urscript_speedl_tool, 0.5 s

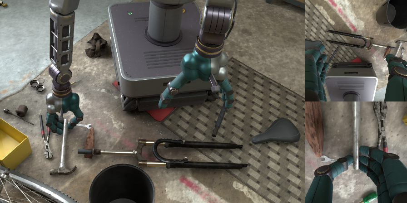R -342 1370 983, -6 100 -6, -99 -6 -10, 20, tips 0 -25 232, 37 23 234, 0 23 234, -37 23 234. L 217 897 782, 0 100 0, -98 0 -20, 202, tips 0 120 232, 37 -117 234, 0 -117 234, -37 -117 234. Camera 1402, 5 76 65, 100 -7 0

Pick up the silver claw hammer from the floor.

speedl(in_tool([-0.001, 0.000, -0.010, 0.01, -0.04, 0.00]), a=5) # right
rq_move(254) # right
set_thumb([0.000, 0.035, -0.016]) # right
set_index([0.000, -0.017, -0.006]) # right
set_middle([0.000, -0.017, -0.006]) # right
set_ring([0.000, -0.016, -0.006]) # right
speedl(in_tool([0.000, 0.000, 0.000, 0.00, 0.00, 0.00]), a=5) # left
rq_move(0) # left
set_thumb([0.000, 0.000, 0.000]) # left
set_index([0.000, 0.000, 0.000]) # left
set_middle([0.000, 0.000, 0.000]) # left
set_ring([0.000, 0.000, 0.000]) # left
